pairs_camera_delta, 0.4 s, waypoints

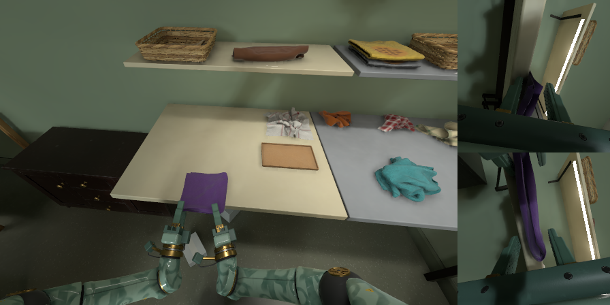R -46 201 627, -25 -78 57, 0 -59 -81, 46. L -160 187 623, 10 -85 52, -3 -52 -85, 35. Base. Head 6 46. Camera 1405, 0 -69 -72

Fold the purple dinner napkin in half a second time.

R: position x=+1 y=+1 z=-3 rotation rx=+0.2 ry=-0.2 rz=-0.1 grip=+2 | L: position x=+1 y=+1 z=-3 rotation rx=+0.6 ry=+0.0 rz=+0.0 | base forward=+0 left=+0 turn_left=+0.0
